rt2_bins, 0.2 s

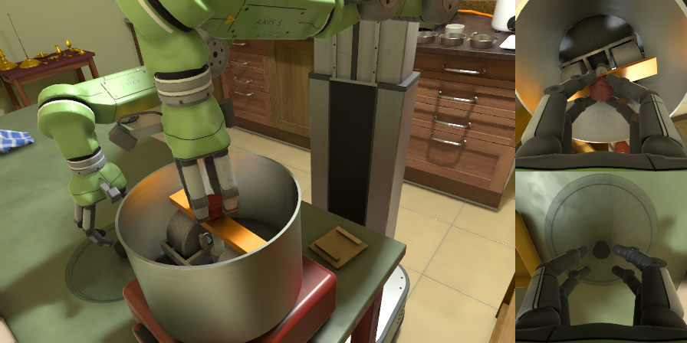R 585 -194 80, 0 0 -100, 99 -11 0, 34, tips 18 -25 147, 18 25 146, -18 25 146, -18 -25 146. L 565 94 251, 0 1 -100, -49 -87 -1, 12, tips 19 14 145, 18 -14 146, -18 -14 146, -18 14 145. Base. Camera 801 393 535, -63 -56 -54, -61 78 -10

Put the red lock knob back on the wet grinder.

0 128 128 128 128 128 128 186 128 128 128 128 128 128 128 128 128 128 128 128 128 128 128 127 128 75 227 128 131 129 128 122 130 128 122 130 128 134 130 128 128 128
